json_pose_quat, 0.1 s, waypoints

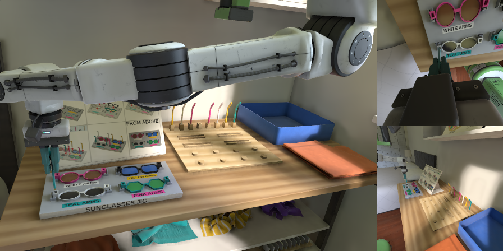R 483 598 120, 1 0 -100, 14 -99 0, 8. Base. Camera -172 419 508, 90 -23 -37, -21 -97 9
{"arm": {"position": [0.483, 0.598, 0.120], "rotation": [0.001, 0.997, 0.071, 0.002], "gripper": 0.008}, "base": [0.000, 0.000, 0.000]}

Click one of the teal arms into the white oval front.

{"arm": {"position": [0.481, 0.597, 0.113], "gripper": 0.000}}
